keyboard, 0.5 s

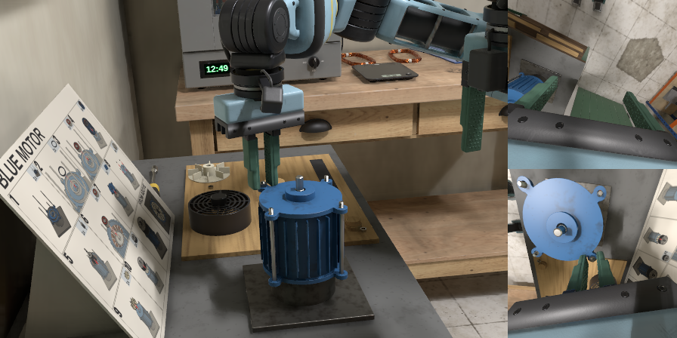R -6 315 769, 0 100 0, -91 0 -41, 16. L 248 228 579, 0 100 0, 29 0 -96, 110. Base. Camera 479, -2 36 93, 100 6 0

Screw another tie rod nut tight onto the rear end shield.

R> a13 r32 w33 q17 z5
